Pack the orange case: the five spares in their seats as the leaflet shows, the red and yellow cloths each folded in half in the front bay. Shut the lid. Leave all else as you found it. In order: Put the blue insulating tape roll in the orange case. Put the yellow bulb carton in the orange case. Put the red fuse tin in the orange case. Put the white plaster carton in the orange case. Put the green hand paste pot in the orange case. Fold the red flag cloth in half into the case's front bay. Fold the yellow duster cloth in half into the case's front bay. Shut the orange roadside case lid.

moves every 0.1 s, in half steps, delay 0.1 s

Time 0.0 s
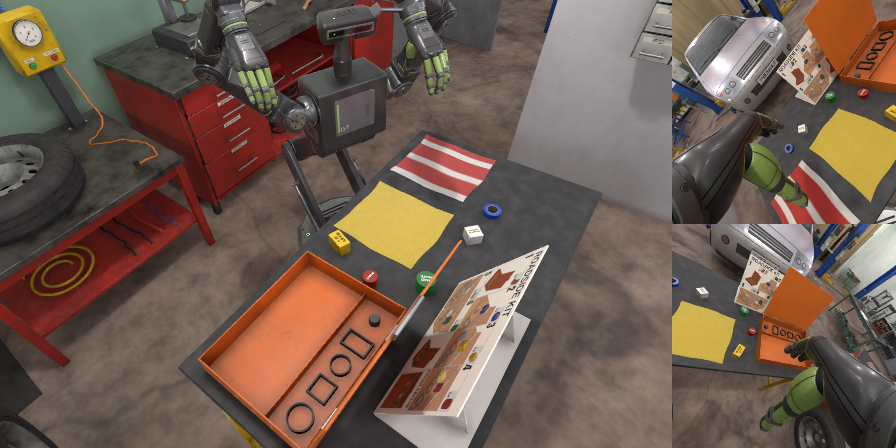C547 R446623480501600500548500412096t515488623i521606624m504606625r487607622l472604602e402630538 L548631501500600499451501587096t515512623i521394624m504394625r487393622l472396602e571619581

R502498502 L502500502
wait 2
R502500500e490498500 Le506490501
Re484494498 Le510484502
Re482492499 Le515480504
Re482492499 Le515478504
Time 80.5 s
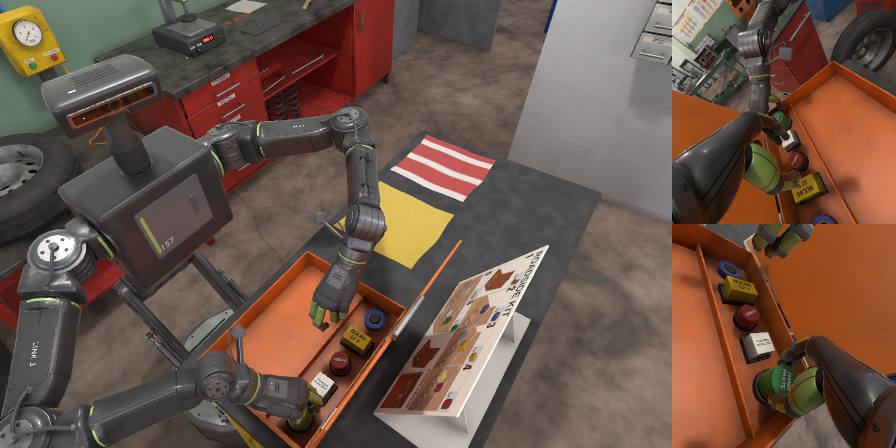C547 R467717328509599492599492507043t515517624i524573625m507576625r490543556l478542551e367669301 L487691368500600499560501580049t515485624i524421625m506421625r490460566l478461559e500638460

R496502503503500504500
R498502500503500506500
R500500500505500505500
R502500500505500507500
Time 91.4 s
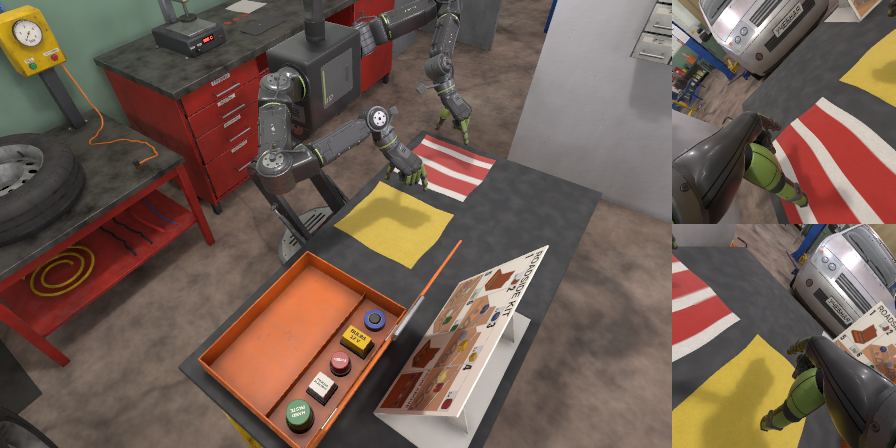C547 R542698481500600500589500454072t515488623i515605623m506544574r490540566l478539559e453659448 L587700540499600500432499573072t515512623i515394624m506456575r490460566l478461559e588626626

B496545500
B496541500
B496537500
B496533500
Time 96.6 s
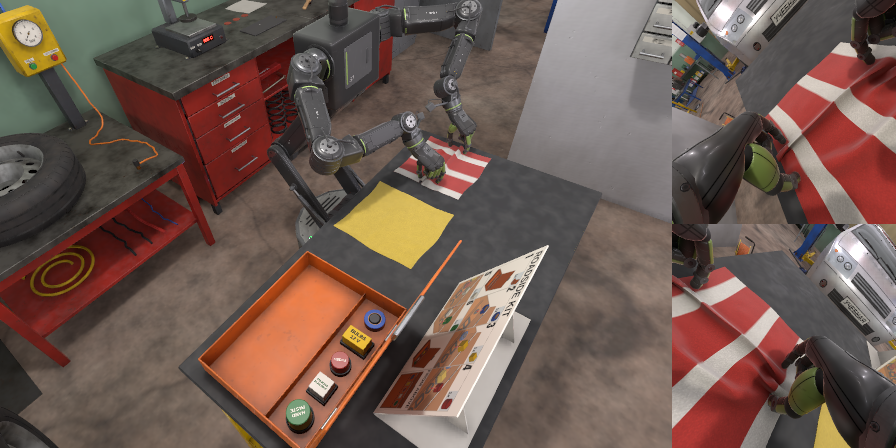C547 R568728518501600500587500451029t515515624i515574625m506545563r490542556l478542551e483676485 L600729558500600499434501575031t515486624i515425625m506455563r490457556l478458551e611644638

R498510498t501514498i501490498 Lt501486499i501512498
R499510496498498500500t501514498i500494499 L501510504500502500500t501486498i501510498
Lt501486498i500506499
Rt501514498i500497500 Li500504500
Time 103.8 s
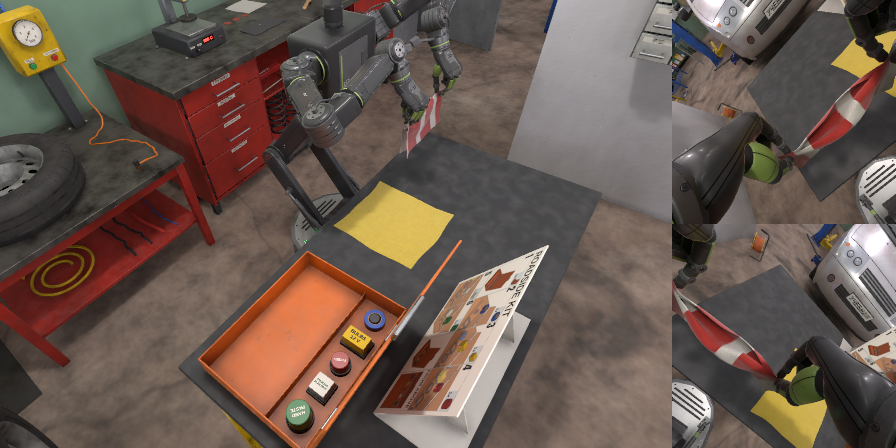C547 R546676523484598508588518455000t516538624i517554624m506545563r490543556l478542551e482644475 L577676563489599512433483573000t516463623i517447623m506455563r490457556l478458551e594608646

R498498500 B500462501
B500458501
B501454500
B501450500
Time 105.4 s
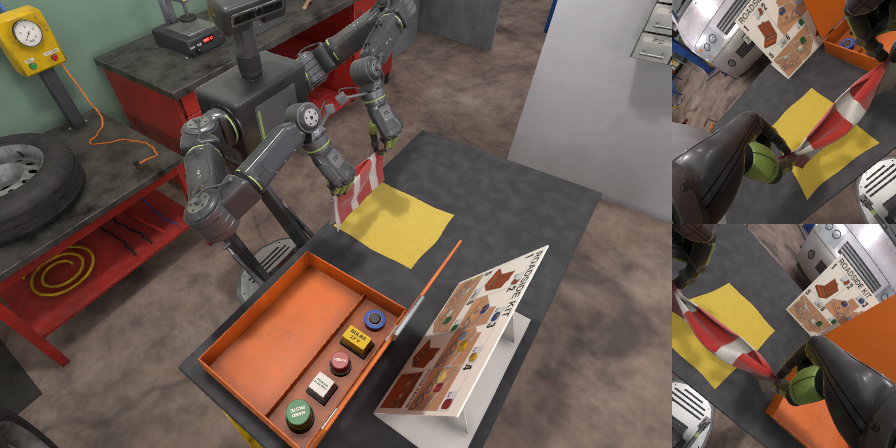C547 R488675444484598508588518456000t516538624i517554624m506545563r490543556l478542551e427644398 L519676484489599513433483572000t516463623i517447623m506455563r490457556l478458551e538608570

B501431500
B500432500
B500434501
B501435501
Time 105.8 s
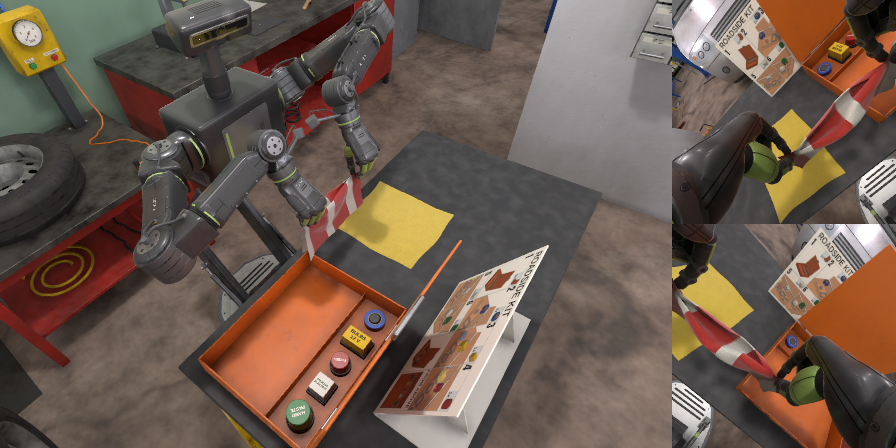C547 R471676420484598508588518456000t516538624i517554624m506545563r490543556l478542551e409644374 L501676460489599513433483572000t516463623i517447623m506455563r490457556l478458551e520608546

B501438501
B501441500
B500443500
B500447500
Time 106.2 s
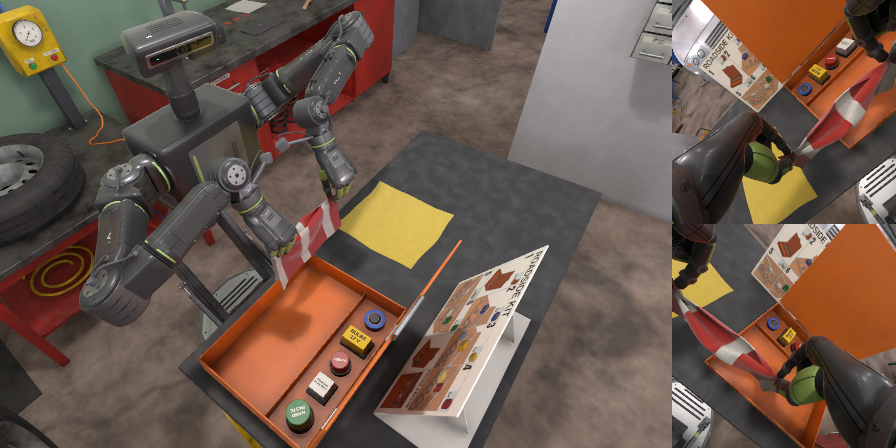C547 R455676398484598508588518456000t516538624i517554624m506545563r490543556l478542551e394644352 L486676439489599513433483572000t516463623i517447623m506455563r490457556l478458551e504608524

B500450501
B501454501
B501458500
B501463500
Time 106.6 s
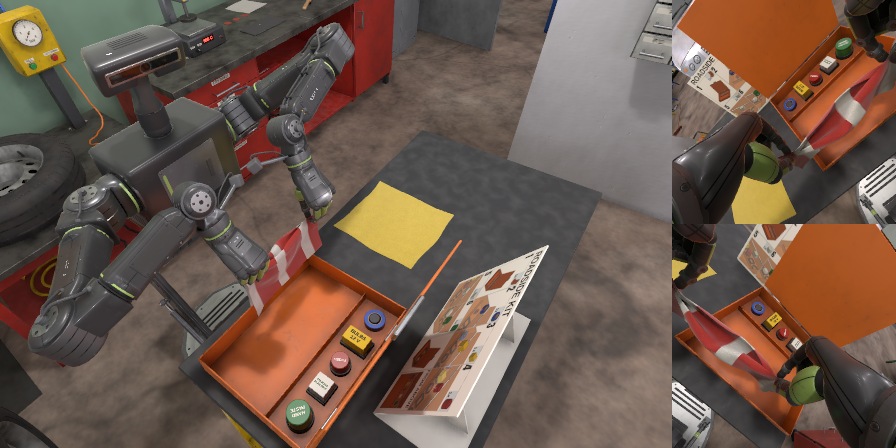C547 R443675382484598508588518456000t516538624i517554624m506545563r490543556l478542551e381644335 L473676422489599513433483572000t516463623i517447623m506455563r490457556l478458551e491608507

B500466500
B500471500
B500476500
B500481501
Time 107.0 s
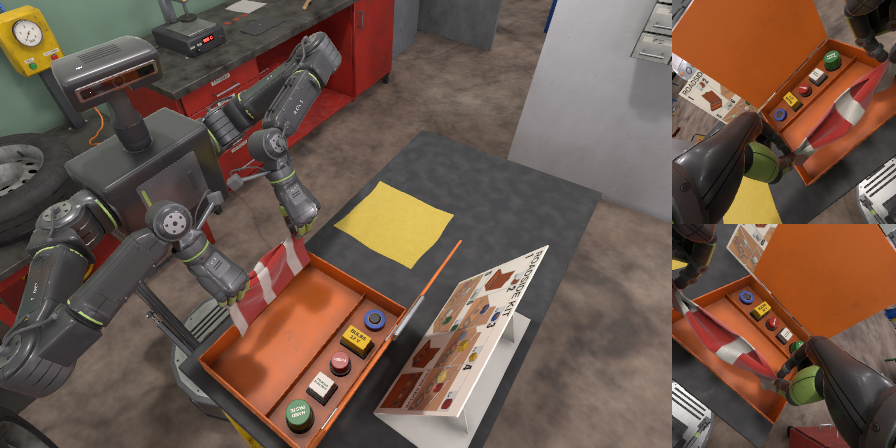C547 R435676370484598508588518456000t516538624i517554624m506545563r490543556l478542551e373644323 L465676411489599513433483572000t516463623i517447623m506455563r490457556l478458551e482608495

B500486501
B500491500
hold
hold
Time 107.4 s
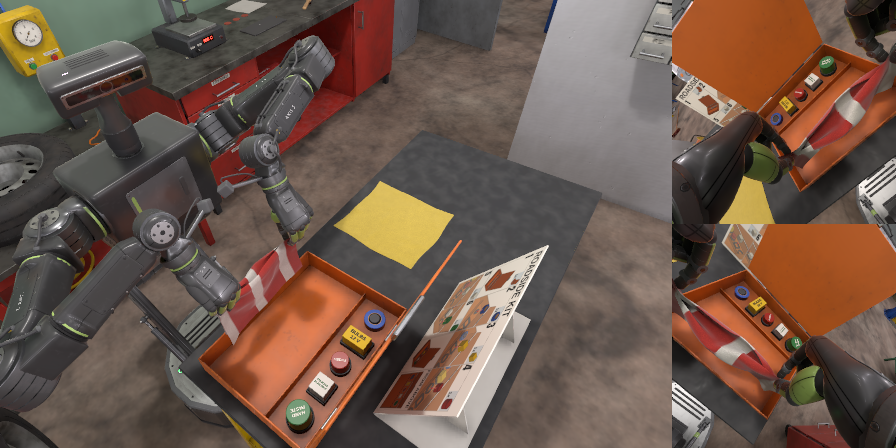C547 R432676366484598508588518456000t516538624i517554624m506545563r490543556l478542551e369644317 L462676407489599513433483572000t516463623i517447623m506455563r490457556l478458551e478608490

hold
hold
hold
hold
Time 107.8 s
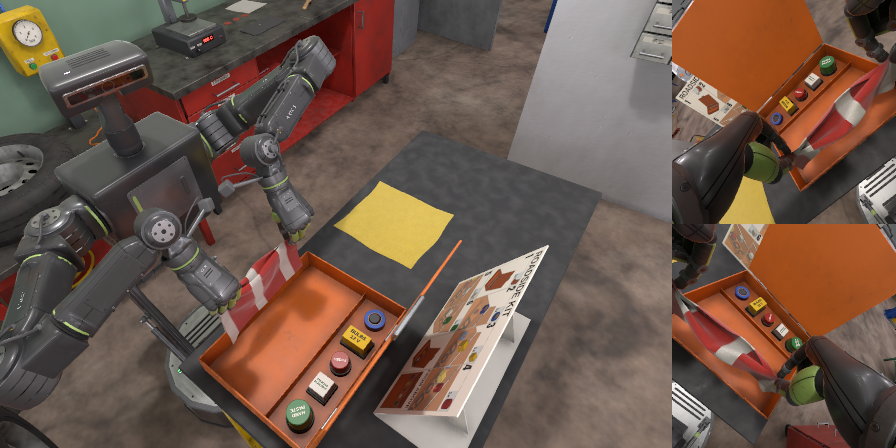C547 R432675367484598508588518456000t516538624i517554624m506545563r490543556l478542551e369644317 L463676407489599512433483572000t516463623i517447623m506455563r490457556l478458551e478608490

hold
R495508505 L495508505
R491520507 L491520509
R484536513 L486536514
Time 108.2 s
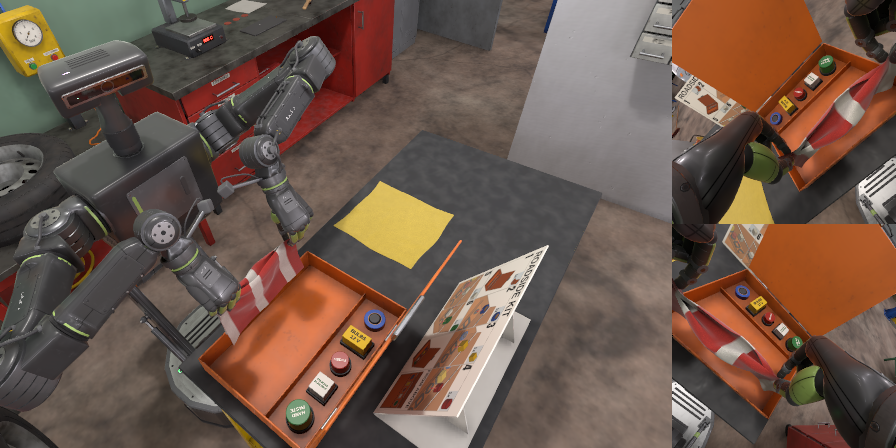C547 R432677367484598508588518456000t516538624i517554624m506545563r490543556l478542551e369645317 L462677408489599513433483572000t516463623i517447623m506455563r490457556l478458551e478609490

R480550515 L482550517
R486558512 L484560513500498502500
R493562505 L491562505
R507560493500500502500 L507560495502500502500e515524476
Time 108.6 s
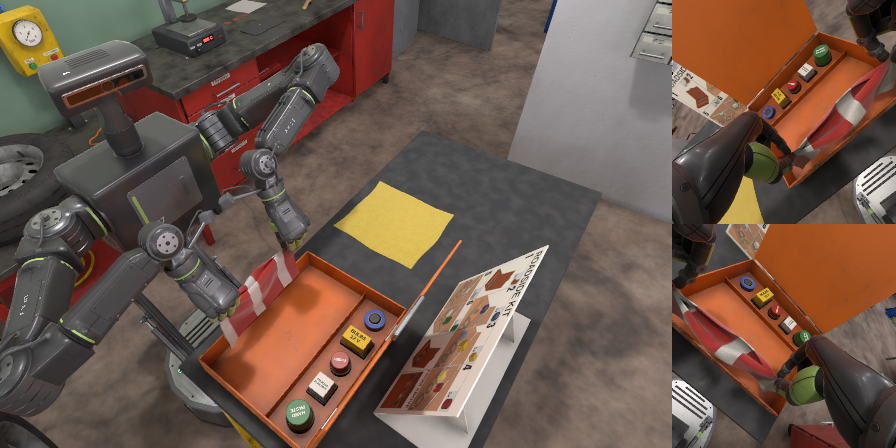C547 R429688369484598508588518456000t516538624i517554624m506545563r490543556l478542551e367650317 L459689410488598512432482571000t516463623i517447623m506455563r490457556l478458551e481612488

R522554483503502504500 L522554485505500503500e515524476
R533552477503502506500 L533550477505500505500e514530474
R536550472503500506500 L536550472505500505500e514530470
R538550472503500506500 L538550470505500503500
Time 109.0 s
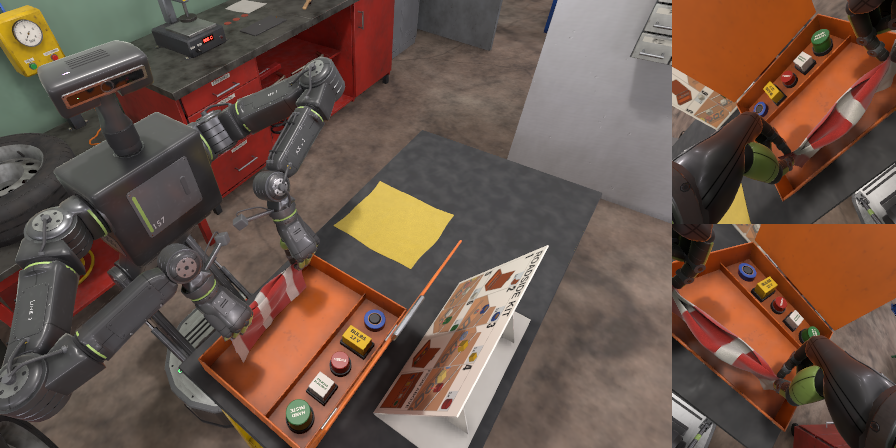C547 R434700365480598510587522456000t516538624i517554624m506545563r490543556l478542551e367657317 L464700406485598516433478571000t516463623i517447623m506455563r490457556l478458551e484618482

R538550472503500506500 L538550470505500503500
R538548472503500506500 L538548472503500504500
R538548470503500506500 L538548472503500506500
R538548470503500506500 L540548472505500505500
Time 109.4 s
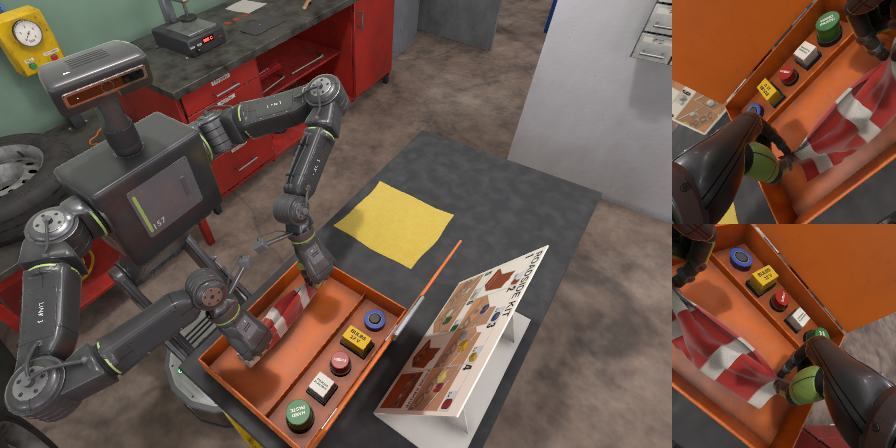C547 R443711359475596512586528457000t516538624i517554624m506545563r490543556l478542551e369662318 L473712400481596520434473570000t516463623i517447623m506455563r490457556l478458551e486625475

R538548472503500506500 L538548472505500503500
R535542475503500504500 L533542475505500503500e501526465
R527536480503500504500 L527534478505500503500
R516524487503500504500 L518522485503500504500
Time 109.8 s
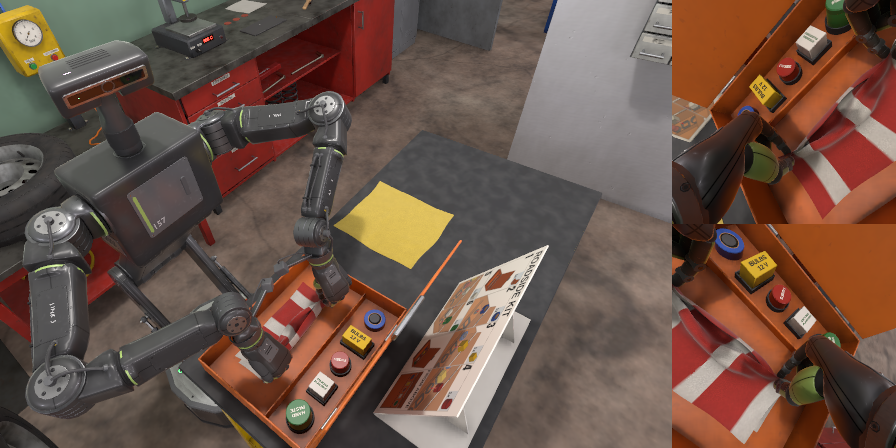C547 R451721353471595514585533458000t516538624i517554624m506545563r490543556l478542551e373666321 L481722394478595524435467569000t516463623i517447623m506455563r490457556l478458551e487632468

R509512493 L511512492
hold
L500498500
hold
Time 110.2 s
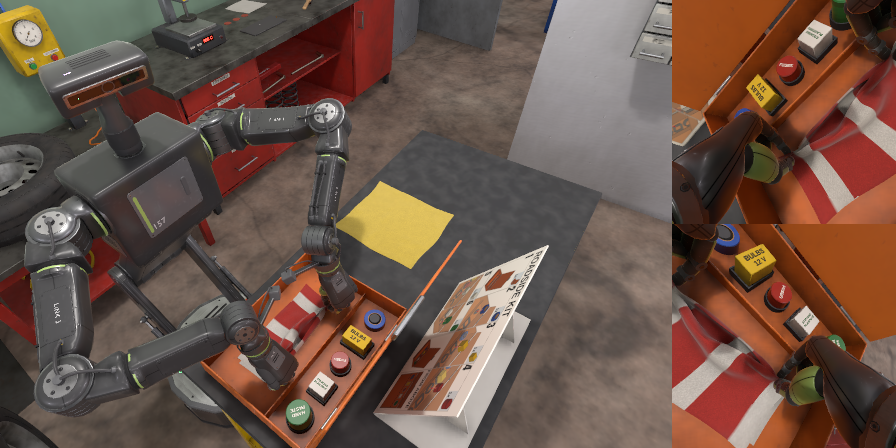C547 R453724351469594515584534458000t516538624i517554624m506545563r490543556l478542551e375667322 L483725392476594525436466568000t516463623i517447623m506455563r490457556l478458551e487635465

R500498500
hold
hold
hold
hold
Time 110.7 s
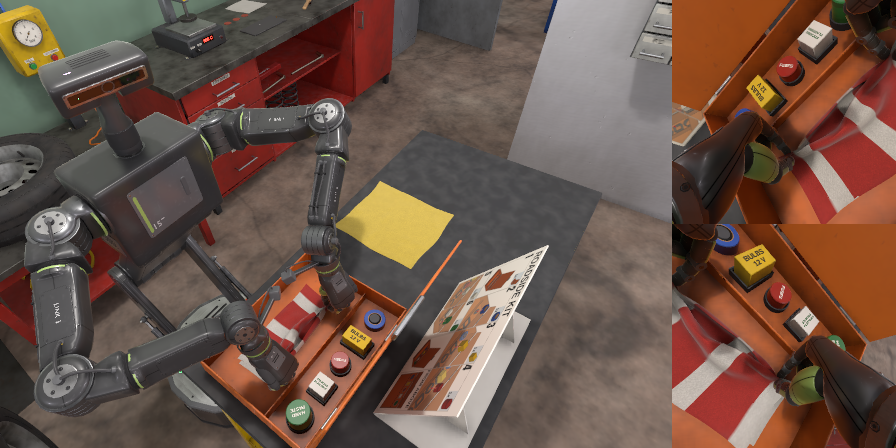C547 R453724351470594515584534458000t516538624i517554624m506545563r490543556l478542551e375667322 L483725392477594525435466568000t516463623i517447623m506455563r490457556l478458551e487635465

Lt500495498i500503499m500500502r500500502l500501501
Lt500503500i499493501m500501505r500501504l501501502
Lt499510501i498487502m500500507r500502508l501502507
Lt499511502i498486502m500501504r500501505l501502505
Lt500508501i499491501m500500502
Lm500500502r500500502l500500502
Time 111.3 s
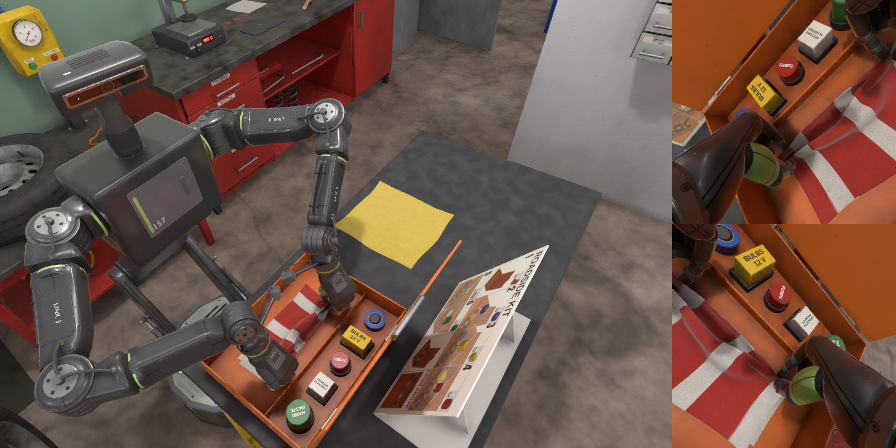C547 R453724351470594515584534458000t516538624i517554624m506545563r490543556l478542551e375667322 L483725392477594525435466568010t515471624i515436625m506456569r490459563l479460556e487635465

hold
Ri501491497 Lm500500502r500500502
Rt500506498i500495498m500500502r500499501l500499501 L502494500m500500502l501500501
Rt500497500i499505500m500498504r500498504l501497503 L505490495m500500502r500501501
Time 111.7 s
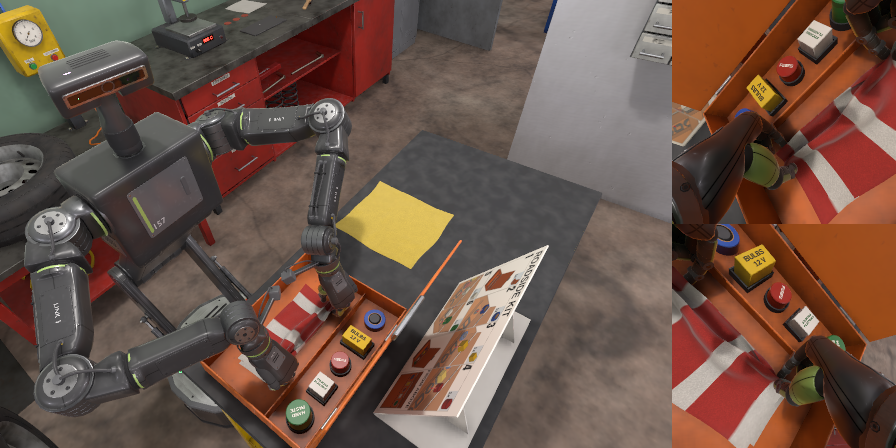C547 R453724351470594515584534458000t515538624i516554624m506545563r490543556l478542551e375667322 L483725392477594525435466568015t515474624i515432625m506456572r490459565l478460558e487635465

R502494500t500489501i499512501m500499509r500498508l501498507 L513480492m500500502l500500501
R505490495t500488501i499514501m500499505r500499505l500499505 L517470489
R511480490i499510501m500500503l500500503 L518450495
R514468488i499504500m500500502r500500502l500500502 L514432502e496468515
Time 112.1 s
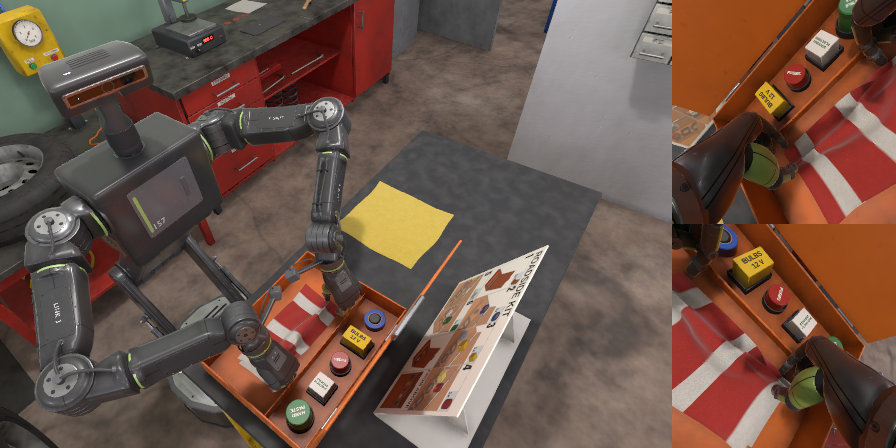C547 R454723350469594515584534458012t515528625i516566625m506543571r490541563l478539557e376667322 L486720390476594525435466568015t515474624i515432625m506456574r490460566l478460559e487634465

R512448486t500499500 L510422515495500495500e495458531
R504432485m500500502r500500502 L504420528491500491500t500505500i500495500e495456549
R490420487497500494500m500500502r500500502l501500501 L494436541485500484500t500517500i500483500
R479418493494500489500t500495500i500504500 L489456550479498479500t500525500i500476500
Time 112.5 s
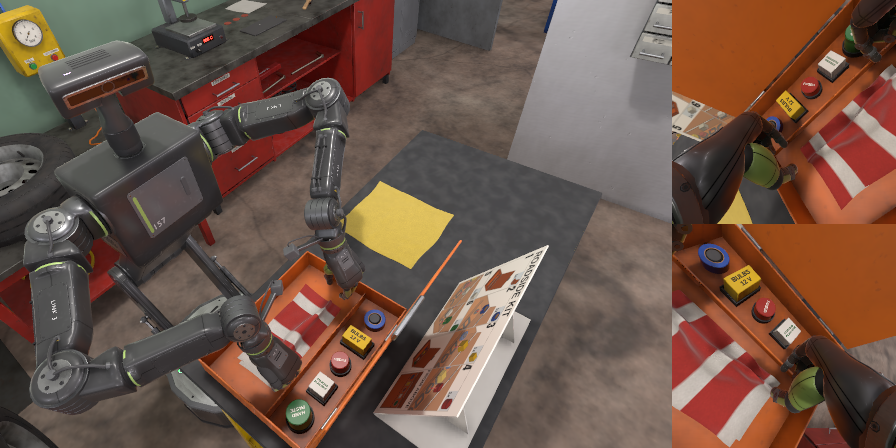C547 R456712347470594515584534458015t515526625i515568625m506543573r490541565l478539559e377662321 L488704394481596520434473570019t515477624i515429626m506456574r490460566l478460559e486626472

R467434499489500481500t500484500i500516500 L484480557479498479500
R458450502486500474500t500475500i500524500 L482490557479500479500
R450470505486500472500i500520500 L484496545483500484500
R449484508486500474500 L490498528488500490500i500499500
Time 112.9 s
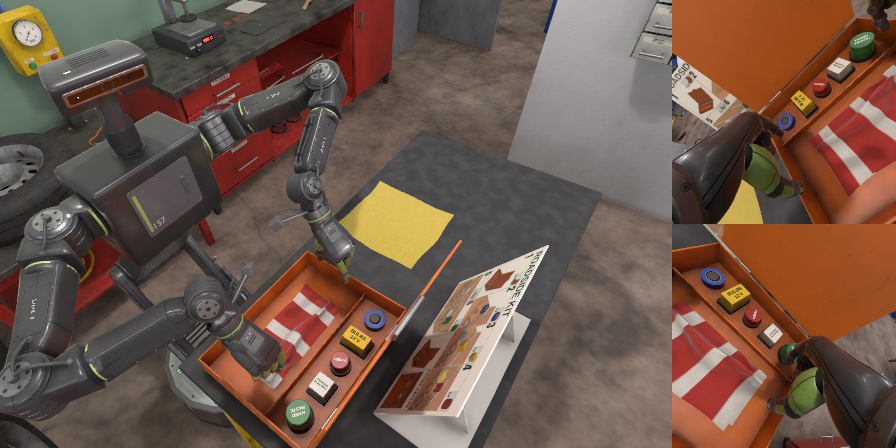C547 R449699346486599507588516456043t515507625i515587626m506543574r490541566l479539559e368657317 L486700405497600504431495572052t515499624i515408626m506456574r490460566l478460559e485623490

R458494506489498479500 L496500513495500495500
R472498504494498487500 L497500505
R486500502497500492500 L498500502500500500500
R494498501
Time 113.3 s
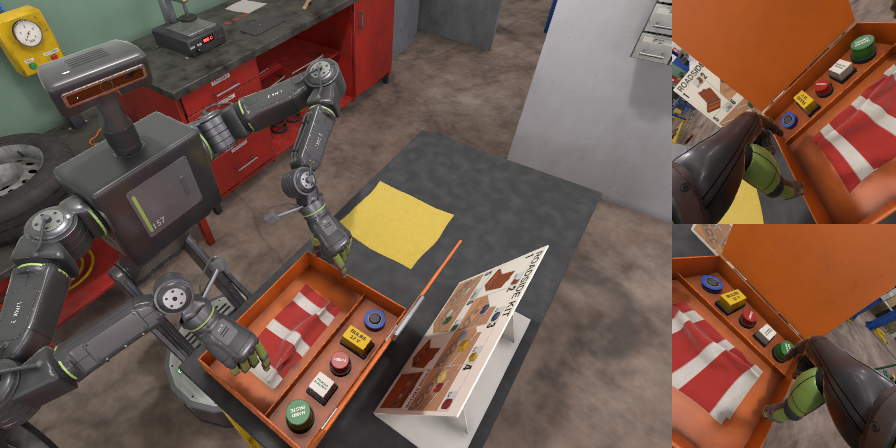C547 R442698347500600500590500456053t515500625i515593625m506543574r490541566l479539559e356657315 L485700407500600500431500572053t515500624i515407626m506456574r490460566l478460559e485625495

hold
hold
L498496500
B500503500
B500510500
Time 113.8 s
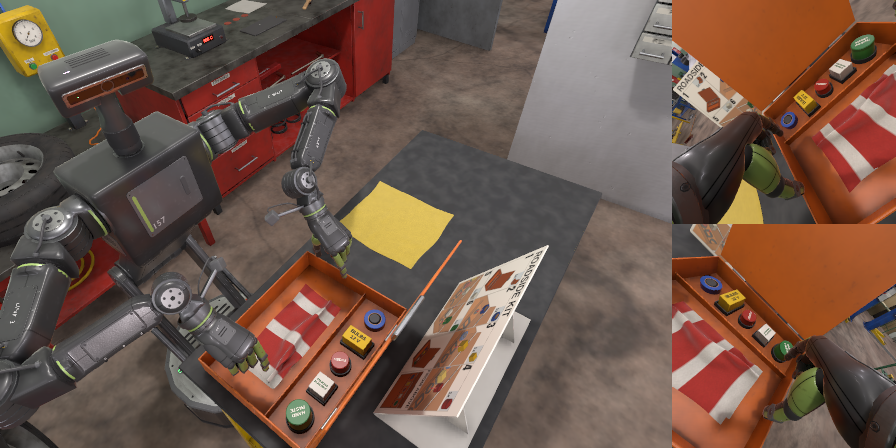C547 R442698347500600500590500456053t515500625i515593625m506543574r490541566l479539559e355658315 L485700407500600500431500572053t515500624i515407626m506456574r490460566l478460559e485625495

B500518499
L503500508 B499526499
B499534499
B499541500
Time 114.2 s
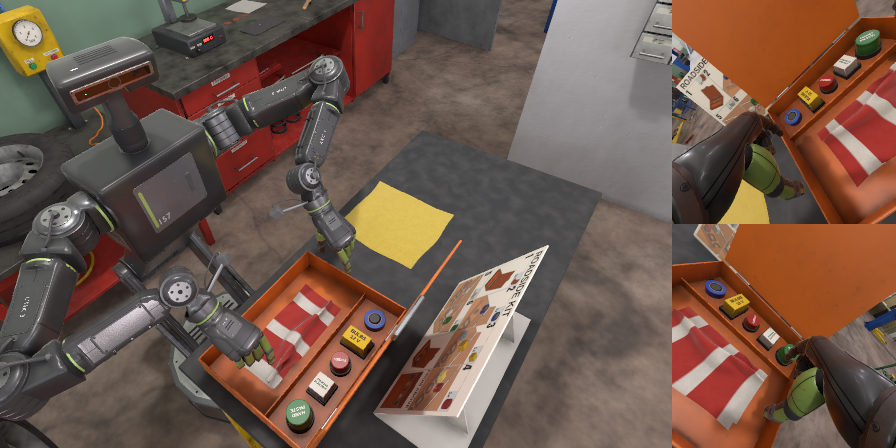C547 R445698352500600500590500456053t515500625i515593625m506543574r490541566l479539559e359658320 L489700412500600500431500572053t515500624i515407626m506456574r490460566l478460559e489625501

B499547499
B499552499
B499557498
B499560499
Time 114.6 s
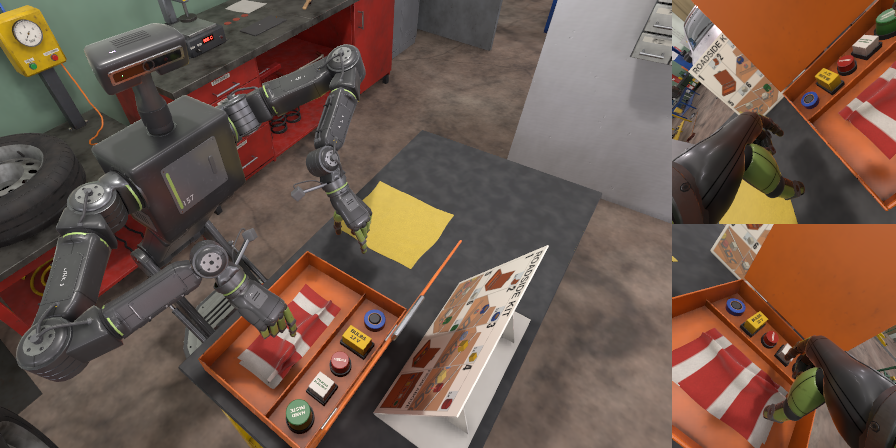C547 R456698368500600500589500455053t515500625i515593625m506543574r490541566l479539559e370657336 L500700428500600500431500572053t515500624i515407626m506456574r490460566l478460559e501625517

B499564499
B499567498
B498568498
B498568498
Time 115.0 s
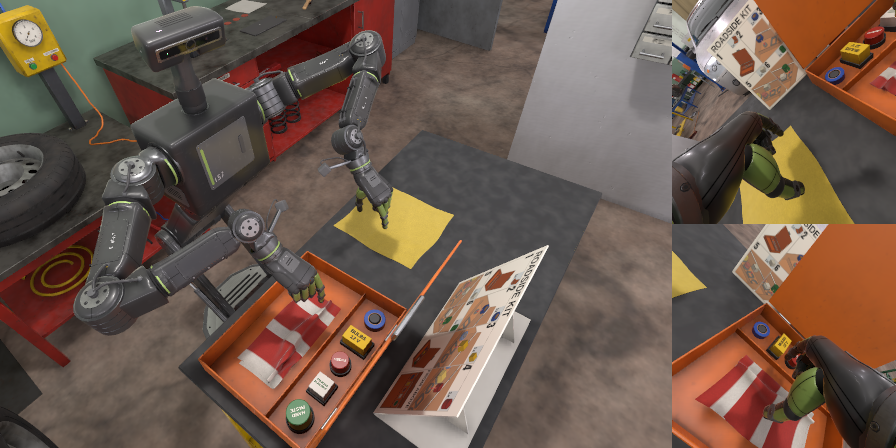C547 R472698390500600500589500455053t515500625i515593625m506543574r490541566l479539559e385658358 L516700449500600500431500573053t515500624i515407626m506456574r490460566l478460559e517625538

B499566499
B499565499
B499561499
B499558498
